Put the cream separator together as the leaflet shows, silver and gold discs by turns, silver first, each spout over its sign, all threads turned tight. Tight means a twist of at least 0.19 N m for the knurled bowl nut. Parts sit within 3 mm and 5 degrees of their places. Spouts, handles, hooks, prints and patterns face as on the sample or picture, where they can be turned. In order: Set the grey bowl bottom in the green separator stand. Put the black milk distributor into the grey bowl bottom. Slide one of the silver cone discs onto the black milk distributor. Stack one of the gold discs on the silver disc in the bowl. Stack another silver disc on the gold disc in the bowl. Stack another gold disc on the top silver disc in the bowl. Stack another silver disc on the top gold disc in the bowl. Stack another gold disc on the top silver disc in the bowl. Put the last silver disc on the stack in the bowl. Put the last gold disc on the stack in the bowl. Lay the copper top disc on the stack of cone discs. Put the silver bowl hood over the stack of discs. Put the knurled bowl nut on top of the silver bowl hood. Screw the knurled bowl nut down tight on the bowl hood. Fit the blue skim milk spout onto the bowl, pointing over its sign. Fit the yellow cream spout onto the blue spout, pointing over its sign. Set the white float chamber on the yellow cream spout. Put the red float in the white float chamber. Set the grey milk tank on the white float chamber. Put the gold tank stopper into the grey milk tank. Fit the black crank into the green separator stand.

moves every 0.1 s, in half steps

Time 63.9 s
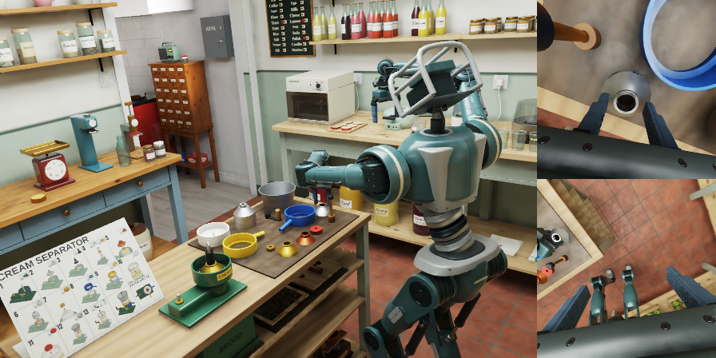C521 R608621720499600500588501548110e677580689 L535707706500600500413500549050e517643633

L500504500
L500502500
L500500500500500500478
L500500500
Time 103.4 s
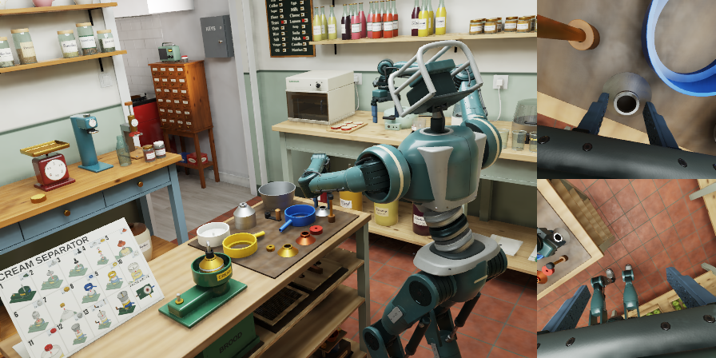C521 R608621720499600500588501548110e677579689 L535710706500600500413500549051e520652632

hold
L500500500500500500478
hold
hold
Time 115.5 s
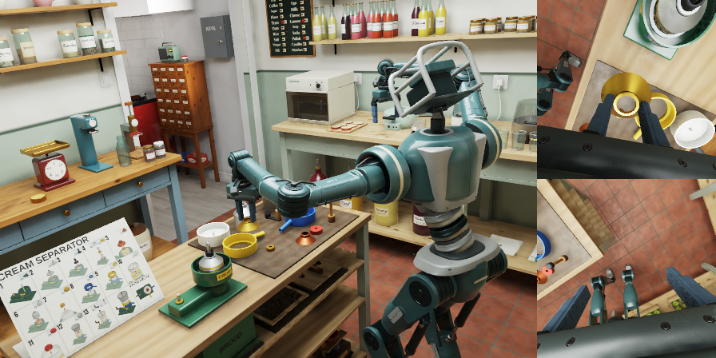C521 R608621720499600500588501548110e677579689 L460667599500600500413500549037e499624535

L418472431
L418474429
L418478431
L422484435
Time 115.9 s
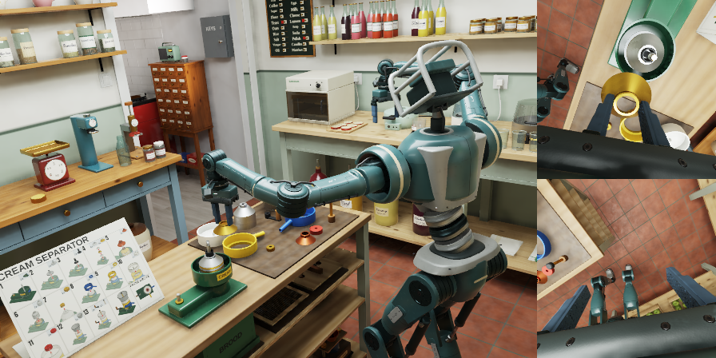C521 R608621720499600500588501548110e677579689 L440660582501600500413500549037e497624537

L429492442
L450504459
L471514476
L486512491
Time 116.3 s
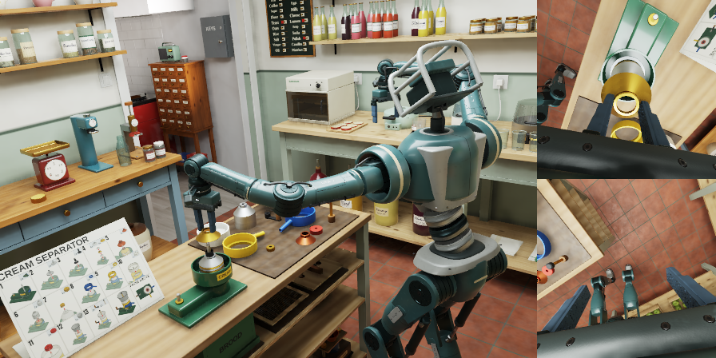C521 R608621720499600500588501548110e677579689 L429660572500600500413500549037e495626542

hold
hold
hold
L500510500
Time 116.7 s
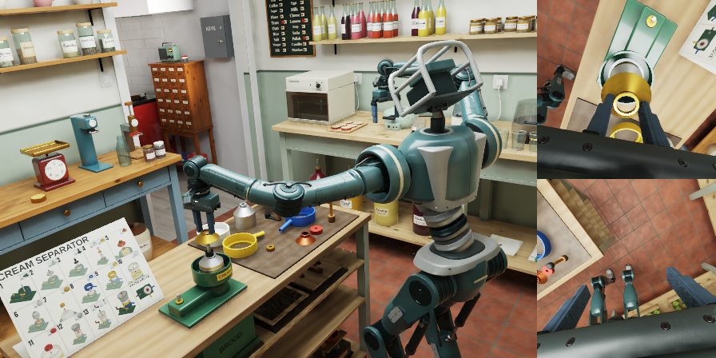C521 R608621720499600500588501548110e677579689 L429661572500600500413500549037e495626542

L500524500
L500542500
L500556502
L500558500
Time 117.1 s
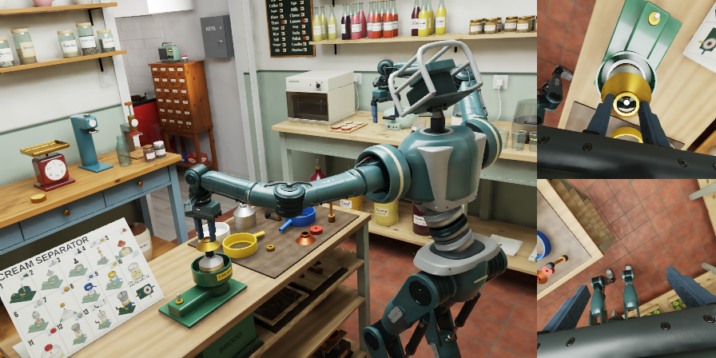C521 R608621720499600500588501548110e677579689 L429668572500600500413500549037e496626540

L500550500
L500540500
L500530500
L500522500
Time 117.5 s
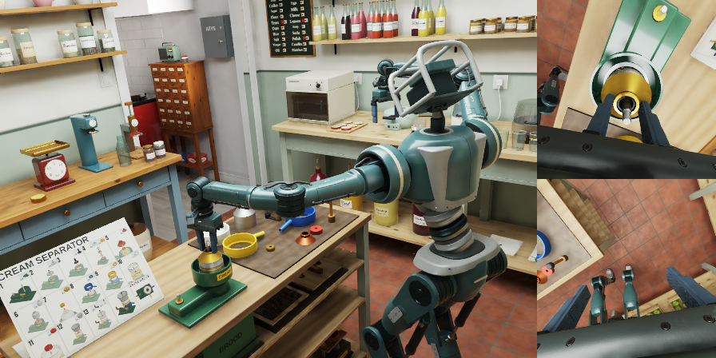C521 R608621720499600500588501548110e677579689 L429679572500600500413500549037e496626539

L500518500
hold
L500502500
hold
hold
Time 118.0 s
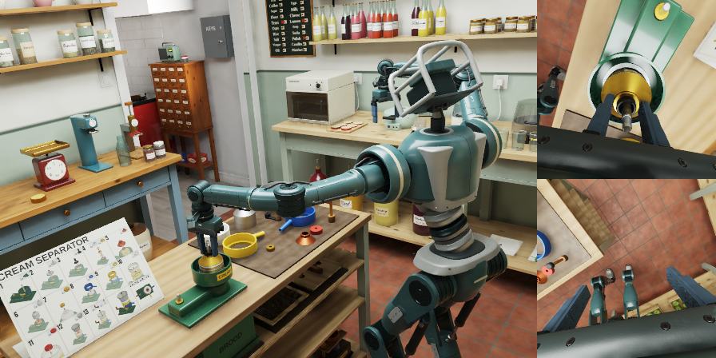C521 R608621720499600500588501548110e677579689 L429681572500600500413500549037e496626539

L500502500500500500514
hold
hold
hold
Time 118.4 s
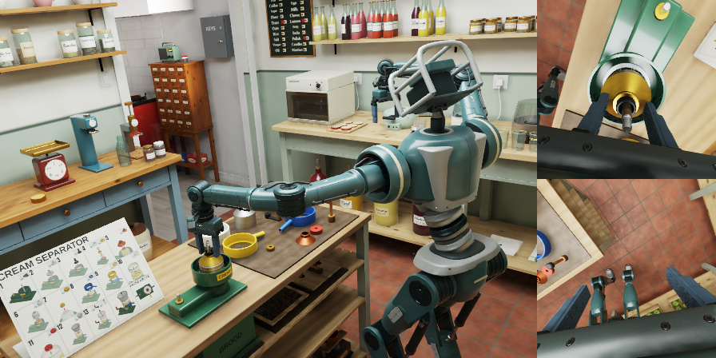C521 R608621720499600500588501548110e677579689 L429681572500600500413500549051e496626539

L500490502
L502474504
L519468517
L544476539
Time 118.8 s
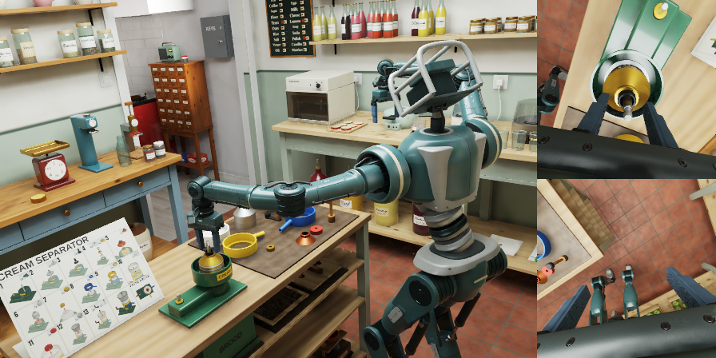C521 R608621720499600500588501548110e677579689 L430677574500600500413500549051e497625538

L563490556
L570508564
L574522566
L576528568
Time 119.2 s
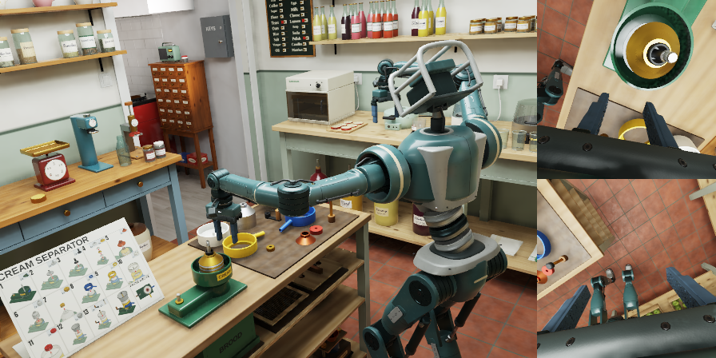C521 R608621720499600500588501548110e677579689 L445678587499600499413500549051e499623535

L574528566
L574528566
L574528568500502498500
L574528568
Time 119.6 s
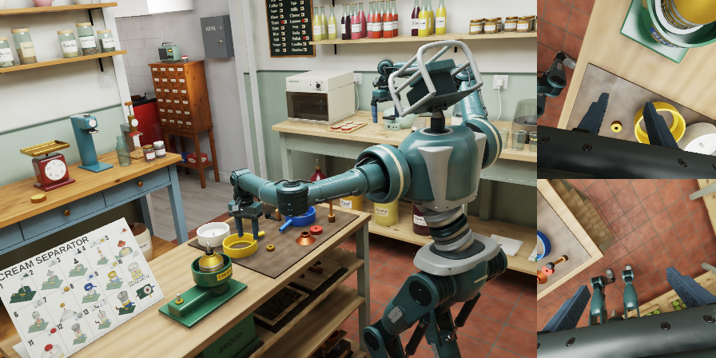C521 R608621720499600500588501548110e677579689 L459683599499600499413500549051e498624536

L574528568
L574528566
L574528566
L574528566
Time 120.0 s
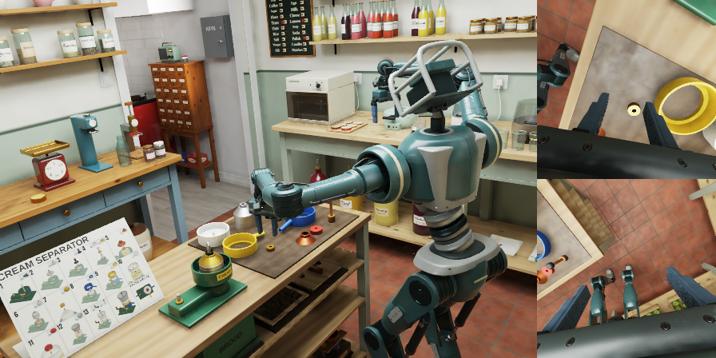C521 R608621720499600500588501548110e677579689 L478690616500600499413500549051e494629543

L574528566e479526551
L574528568
L572526568
L574530566
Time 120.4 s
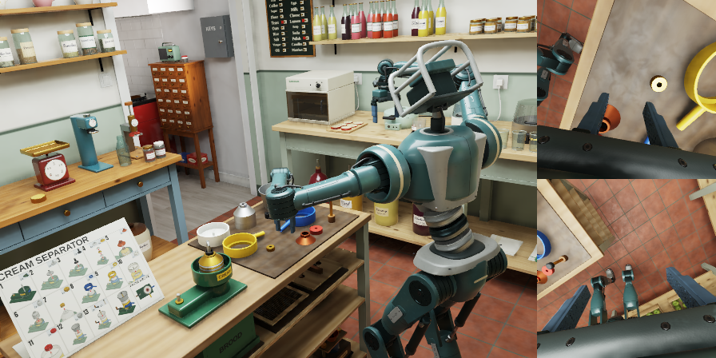C521 R608621720499600500588501548110e677579689 L494696630500600499413500549051e490635556

L571528562
L567524558
L555518549
L536514534
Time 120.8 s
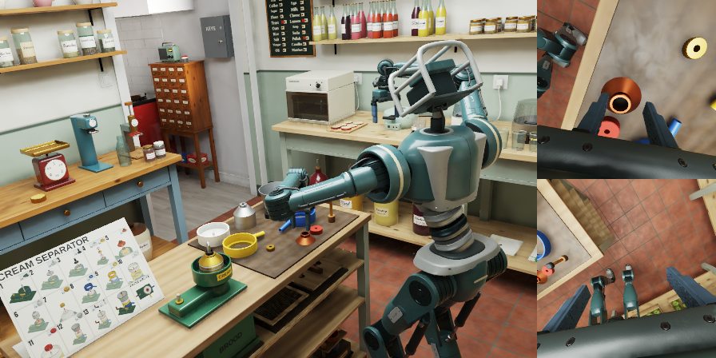C521 R608621720499600500588501548110e677579689 L508702643500600499413500549051e489643571

L519508517
L508504506
hold
hold
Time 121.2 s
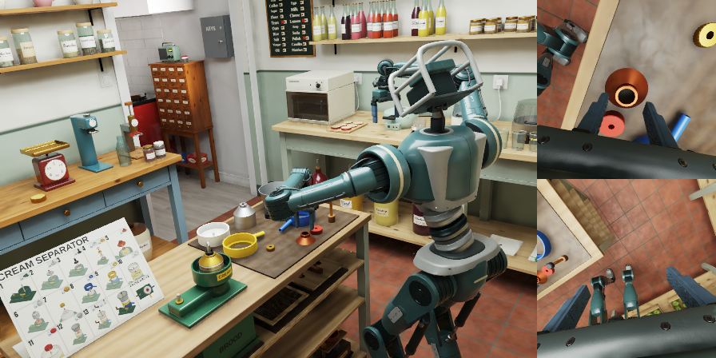C521 R608621720499600500588501548110e677579689 L511703645500600500413500549051e490644574

hold
L500512500
L500524500500498498500
L498530498
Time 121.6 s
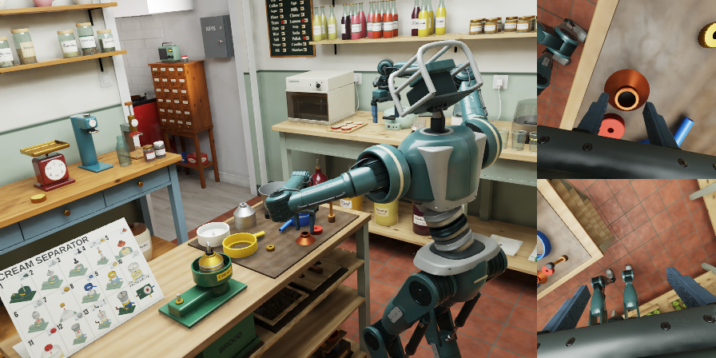C521 R608621720499600500588501548110e677579689 L511706645501600499413501549051e490645574

L498528500
L500520500502500500500
L500514500
hold
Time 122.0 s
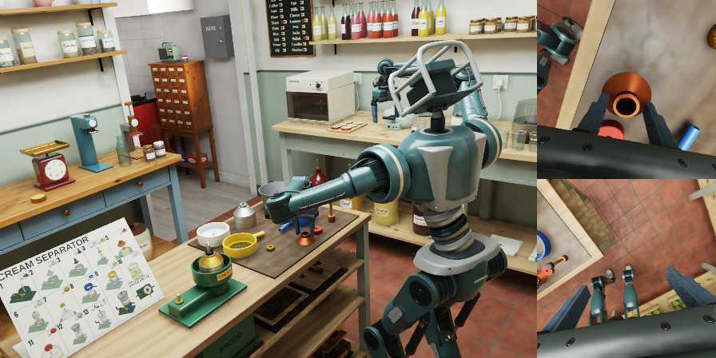C521 R608621720499600500588501548110e677579689 L510710645501600500413500549051e490647573

hold
L500500500500500500478
hold
hold
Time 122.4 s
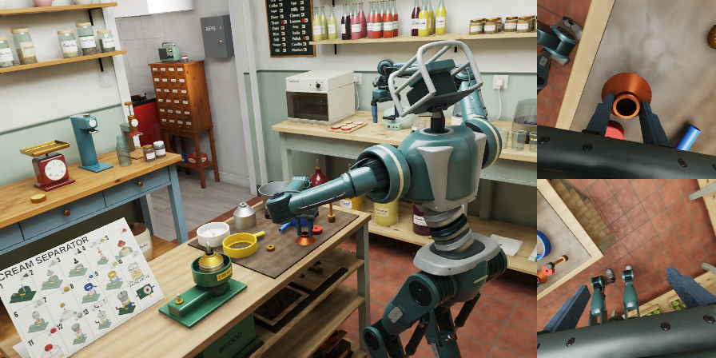C521 R608621720499600500588501548110e677579689 L510710645501600500413500549038e490647573

hold
L500496500
L500482500
L498464498
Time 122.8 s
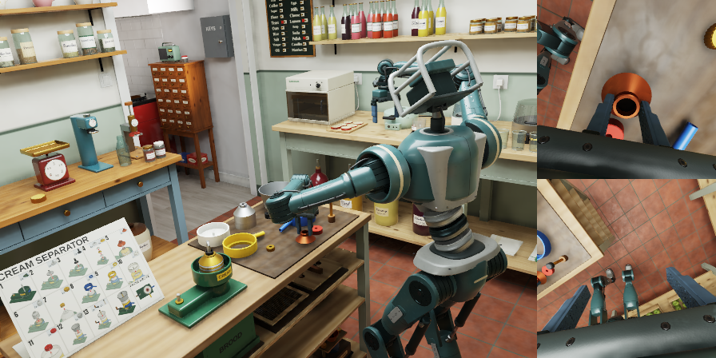C521 R608621720499600500588501548110e677579689 L510708645501600500413500549037e490646573

L489440489
L477424479
L460422466
L449430453
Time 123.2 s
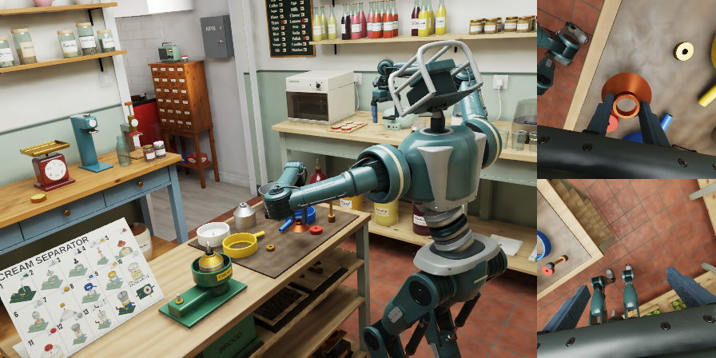C521 R608621720499600500588501548110e677579689 L504692639501600500413500548037e489640567

L439438444
L435446440
L431454438
L428458436
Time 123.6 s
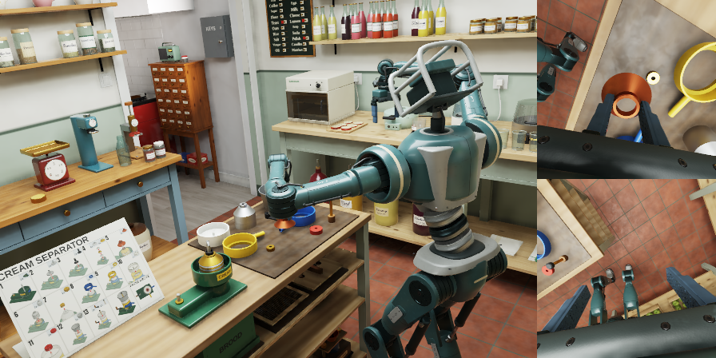C521 R608621720499600500588501548110e677579689 L492682628501600500413501548037e491632553

L428462436
L426468434
L426468434
L426468434
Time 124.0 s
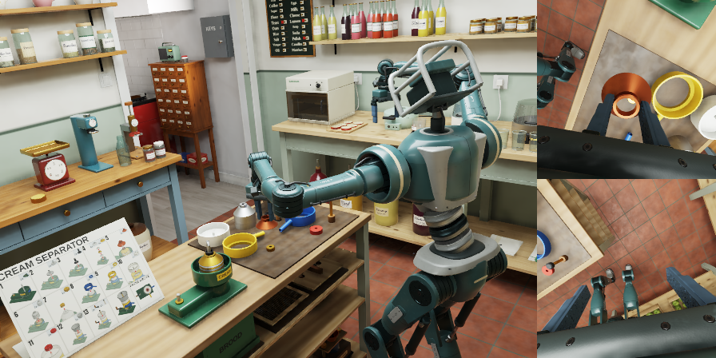C521 R608621720499600500588501548110e677579690 L473674612501600500413501548037e495627542

L426468434
L426470434
L428470434
L428470434
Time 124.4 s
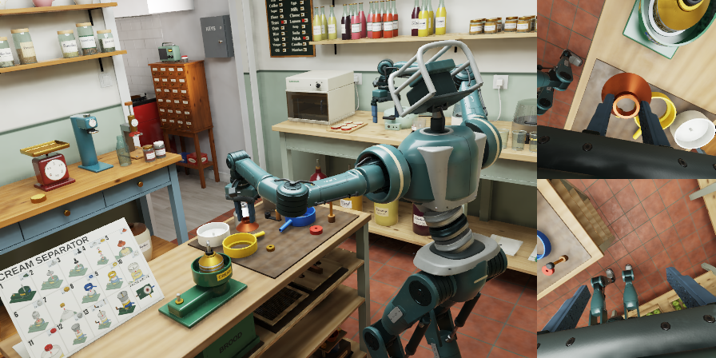C521 R608621720499600500588501548110e677579689 L457667598502600500413501548037e498624536

L426470434
L426472434
L426472434
L426476434
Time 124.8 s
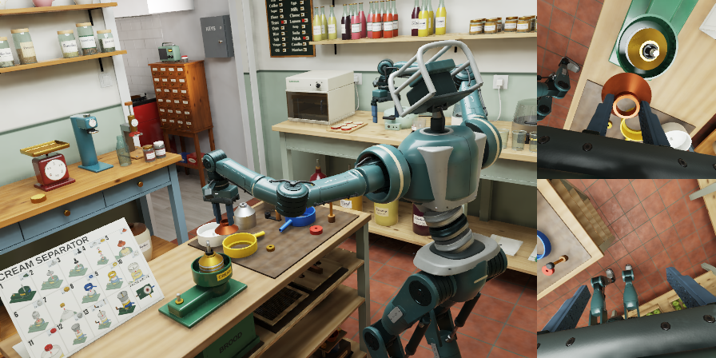C521 R608621720499600500588501548110e677579689 L441661583502600501412501548037e497624537

L427484438
L435492444
L456504461
L475514479
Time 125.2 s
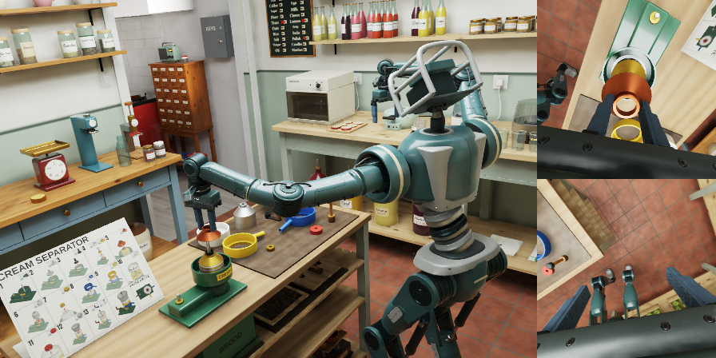C521 R608621720499600500588501548110e677579689 L430660573502600501412501548037e495626543

L488510491
hold
L500500502
hold
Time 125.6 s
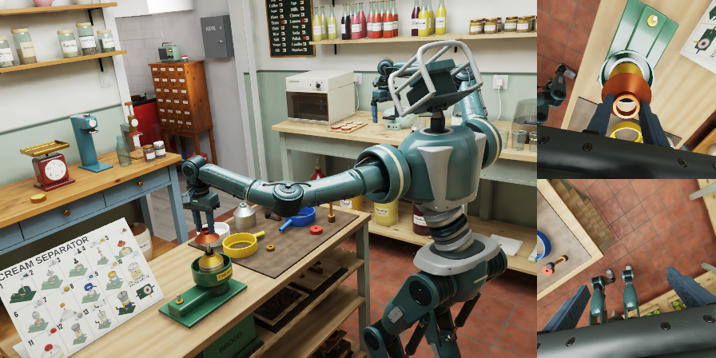C521 R608621720499600500588501548110e677579689 L429661572501600500413501548037e494626543

hold
hold
L500510500
L500520500
L500536500
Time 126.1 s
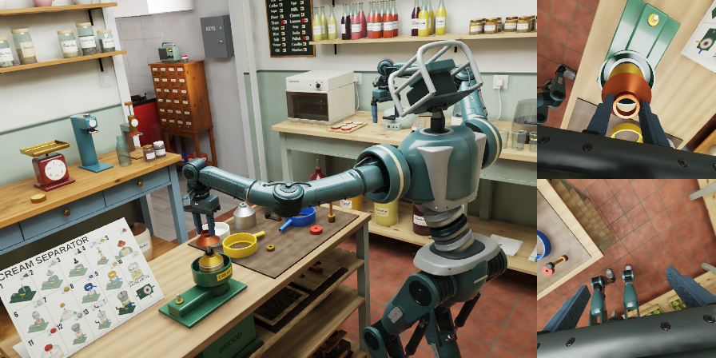C521 R608621720499600500588501548110e677579689 L429663572502600500413501548037e495626543

L500548500
L500556500
L500554500
L500542500
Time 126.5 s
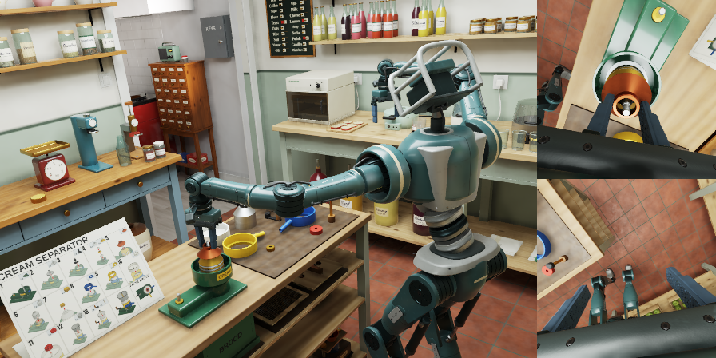C521 R608621720499600500588501548110e677579689 L429676572502600500413501548037e496626540

L500528500
L500520500
L500514500
hold
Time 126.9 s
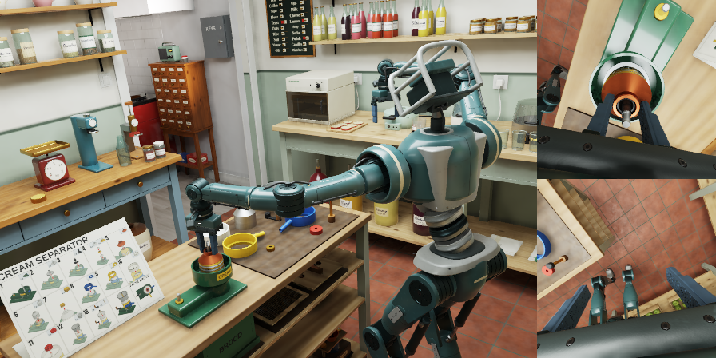C521 R608621720499600500588501548110e677579689 L429679572501600500413501548037e496626540

L500502500
hold
hold
L500502500500500500515
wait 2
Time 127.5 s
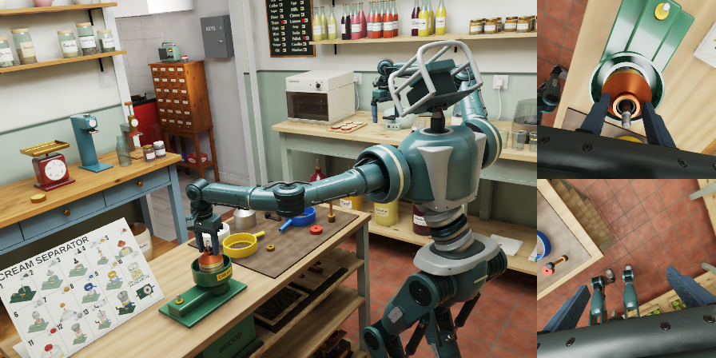C521 R608621720499600500588501548110e677579689 L429680572501600500413501548051e496626540

hold
L500488502
L500472504
L506470526
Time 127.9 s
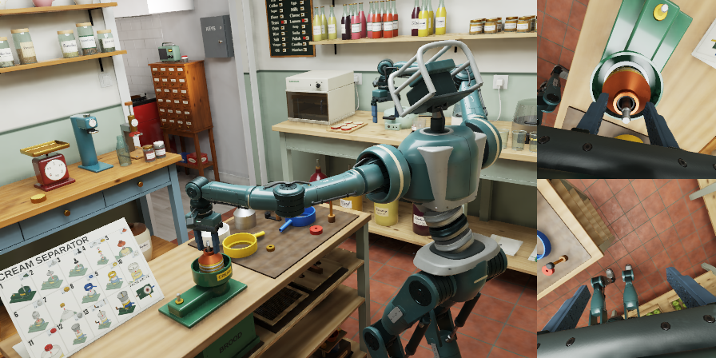C521 R608621720499600500588501548110e677579689 L429678572501600500413501548052e496626540

L519482561
L525502588498502502496
L528520598
L529534596
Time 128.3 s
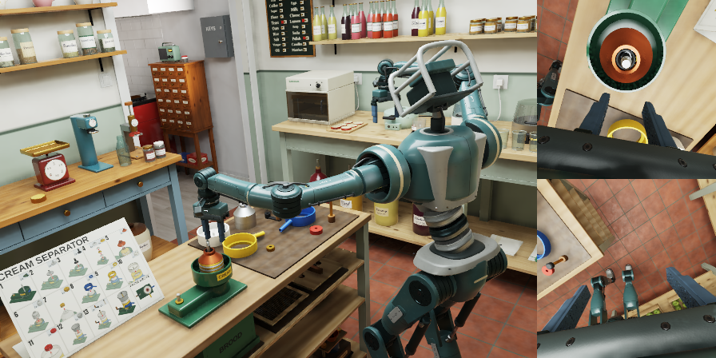C521 R608621720499600500588501548110e677579689 L434677589500600499413501549048e494628545

L525540590
L520538569
L513532545
L507520520
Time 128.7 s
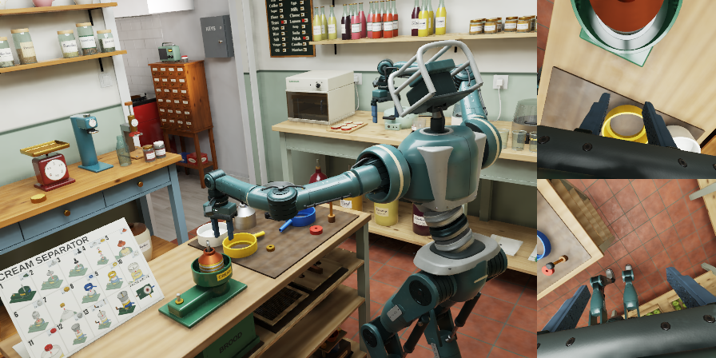C521 R608621720499600500588501548110e677579689 L438685604500600499413501549048e491633552

L502508508
hold
L500500500
hold
B502500496
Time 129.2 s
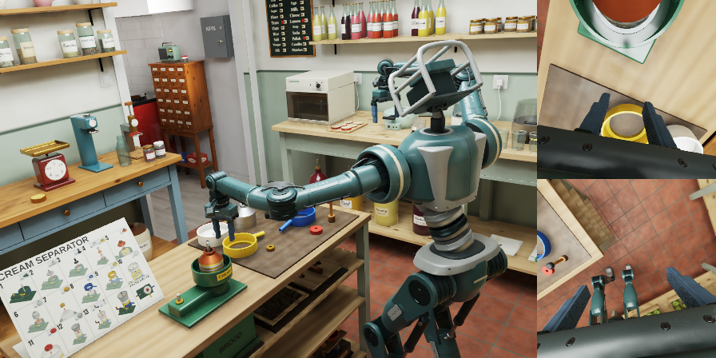C521 R608621720499600500588501548110e677579689 L438686605500600499413501549048e491633552

B509498483
B518496466
B526495450
B532493440
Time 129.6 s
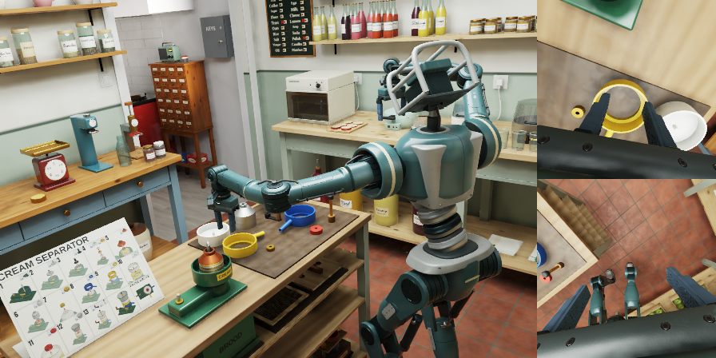C521 R618621727499600501592500539110e684579691 L439686628500600500418501557048e486633571

B535492435
L500498500500500502500 B534492436
B530493441
B524495453
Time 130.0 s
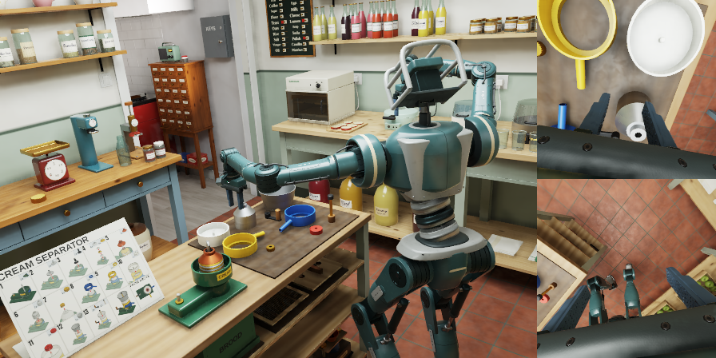C521 R640621740499600500598501521110e698579691 L446686677499600499430500572048e481633612

B517497468
B507499486
hold
hold
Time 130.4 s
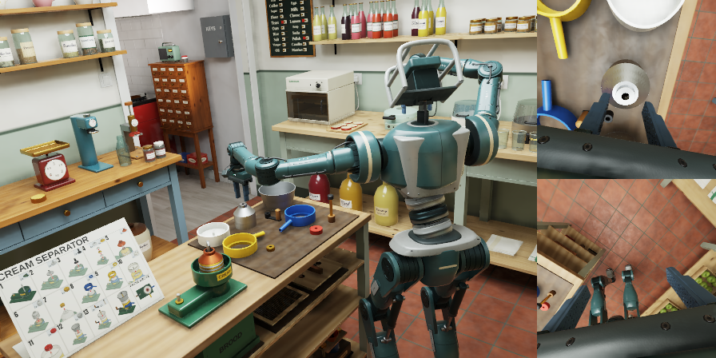C521 R648622743499600500599501515110e702579691 L450686692499600499435500576048e481633624

hold
hold
hold
hold
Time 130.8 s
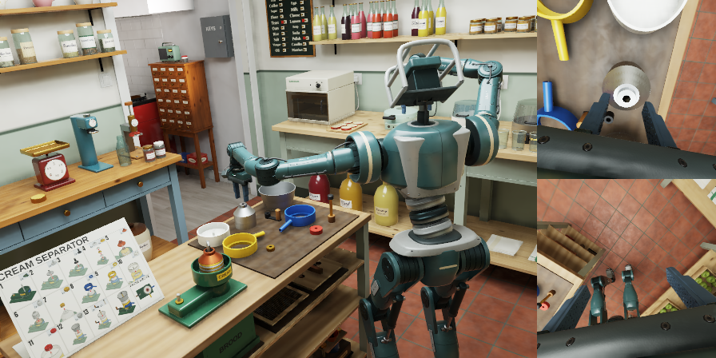C521 R648621743499600501599501516110e702579691 L449686691499600500434500576048e481633623

L502512502
L502524504500502500500
L502530504
L502530502
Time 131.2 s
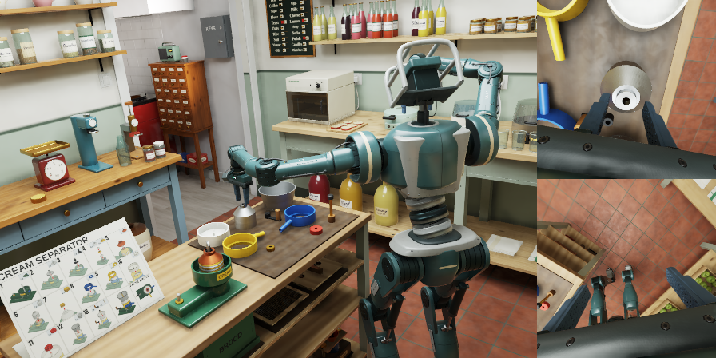C521 R648621743499600501599501516110e702579691 L450690692499600500435500576048e482634624

L502522500502500498500
L500514500
L500506500500500500500
L500502500
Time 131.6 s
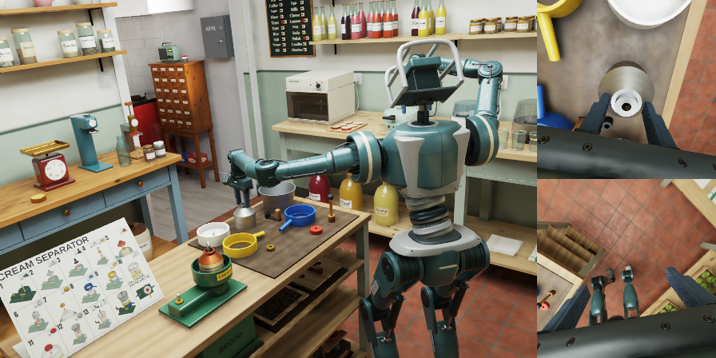C521 R648621743499600501599501516110e702579691 L450693692500600500435500576048e482635624

hold
L500500500500500500474
hold
hold
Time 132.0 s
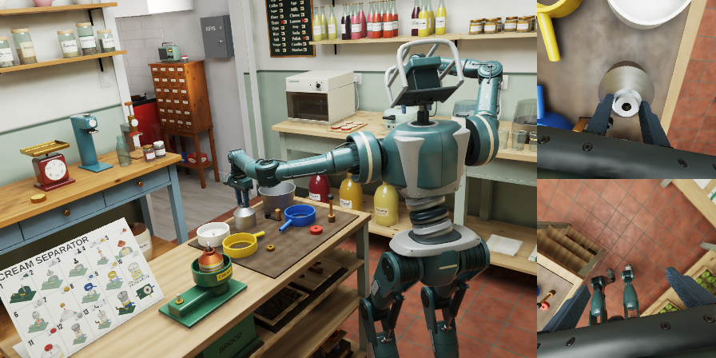C521 R648621743499600501599501516110e702579691 L450693692500600500435500576033e482635624

hold
L500498500
L500482500
L500460498
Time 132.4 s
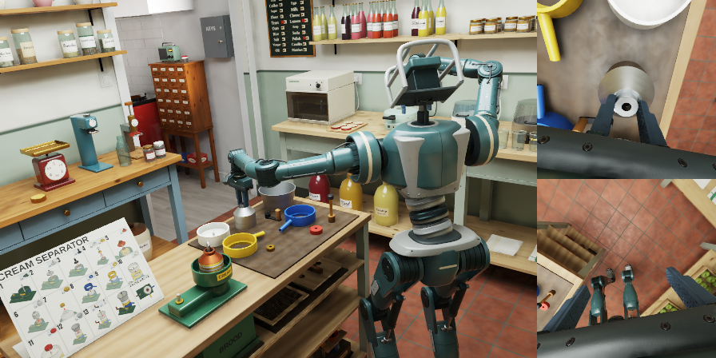C521 R647621743499600501599501516110e702579691 L450692692500600500435500576031e482635624

L502434494
L503412490
L503400484
L505398478
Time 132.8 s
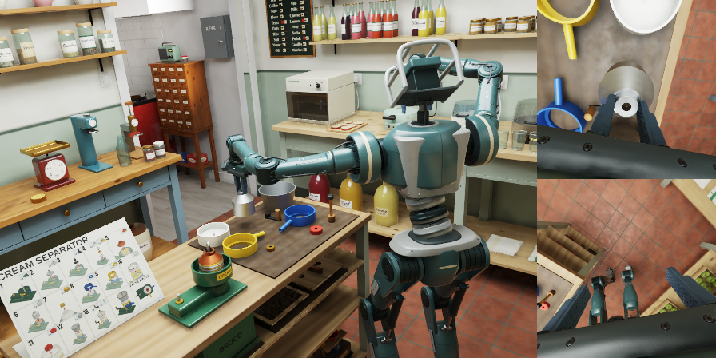C521 R648621743499600501599501516110e702579691 L450675690500600500435500576031e481631622

L508398470
L508404468
L505432478
L505462488
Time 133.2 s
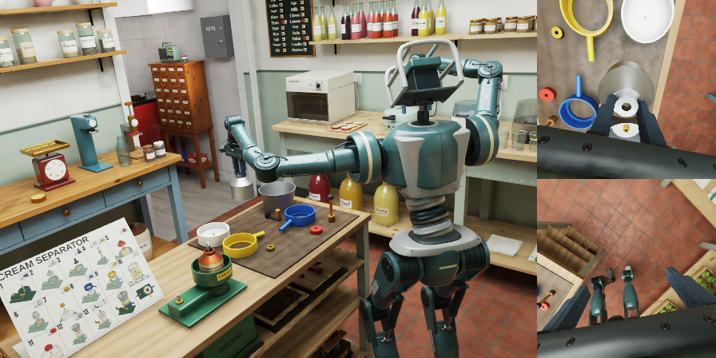C521 R648621742499600501599501516110e702579691 L452655684500600500435500576031e481628621

L502478492
L502480492
L502478492e500490498
Re502496500 L502478494e500482494
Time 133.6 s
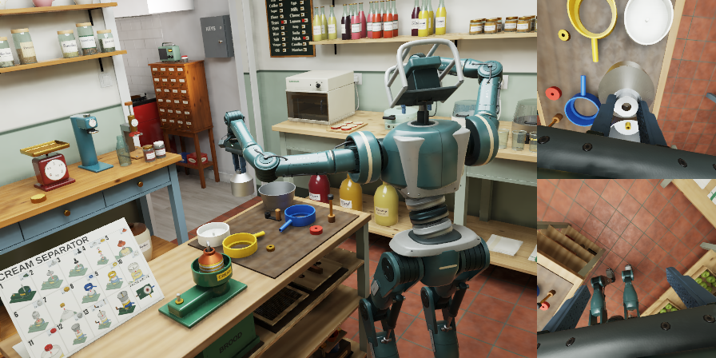C521 R647621743499600501599501516110e702579691 L452651682500600500435500576031e481627621

Re498500500 L502478492e500480492
Re496502498 L503478490e500482492
L500478492e502482494
Re500498500 L500478492e500480494
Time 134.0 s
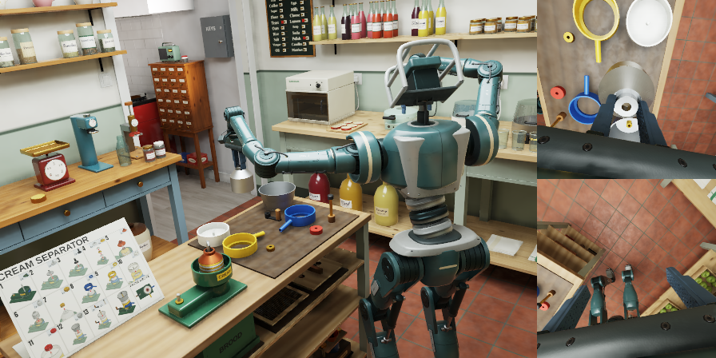C521 R648621743499600501599501516110e702579691 L453647681500600500435500576031e481623619

L502482492e502482494
L502486494e502490496
Le500496500
hold
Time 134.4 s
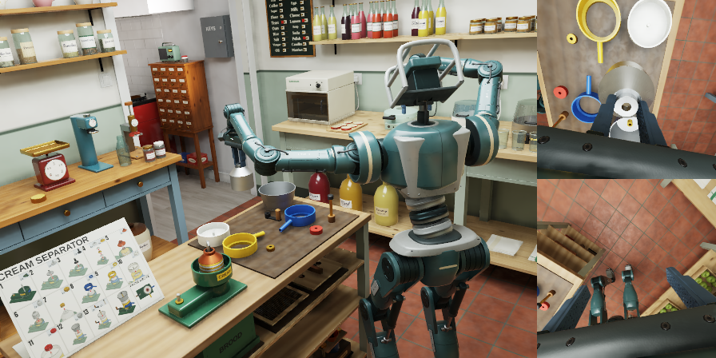C521 R648621743499600501599501516110e702579691 L453644679500600500435500576031e481621618

hold
hold
B499502507
B497505519
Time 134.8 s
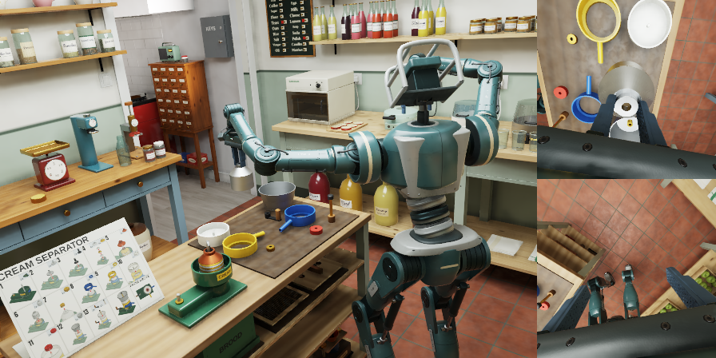C521 R647621743499600501599501516110e701579691 L452644678500600500435500576031e481621617

B495509534
B493513547
B492516558
B490518566
